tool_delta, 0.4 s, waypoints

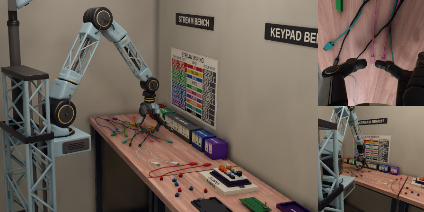R -48 769 2653, 0 100 1, 91 0 42, 20, tips 0 -23 158, 30 125 157, 0 20 160, -30 122 159. Base. Camera 818, 0 23 97, 100 -1 0

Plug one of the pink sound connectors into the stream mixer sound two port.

R499510513499499500501t500500500i500500500m500500500r500503497 B500500500
